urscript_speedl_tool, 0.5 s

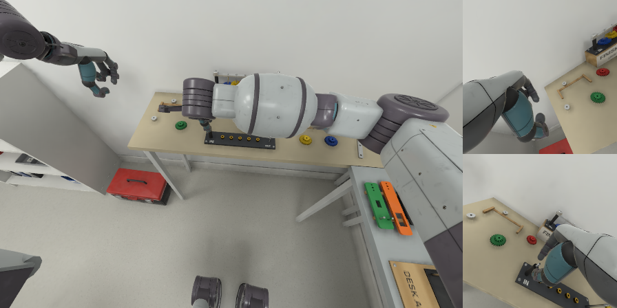R -84 484 448, 0 100 5, 9 -5 99, 12, tips 22 35 153, 23 81 155, 9 54 90. L -408 371 502, -1 100 1, -10 1 -100, 18, tips 24 -31 133, 26 -85 136, 9 -54 93. Base. Camera 577, 0 84 54, 100 0 0

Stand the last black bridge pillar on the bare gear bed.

speedl(in_tool([-0.187, 0.043, -0.047, 0.02, -0.01, 0.10]), a=5) # right
rq_move(229) # right
set_thumb([0.000, 0.000, 0.000]) # right
set_index([0.000, 0.000, 0.000]) # right
set_middle([-0.002, 0.000, 0.003]) # right
speedl(in_tool([0.000, 0.000, 0.000, 0.00, 0.00, 0.00]), a=5) # left
rq_move(217) # left
set_thumb([0.000, 0.000, 0.000]) # left
set_index([0.000, 0.000, 0.000]) # left
set_middle([0.000, 0.000, 0.000]) # left
set_base([0.000, 0.000, 0.000])
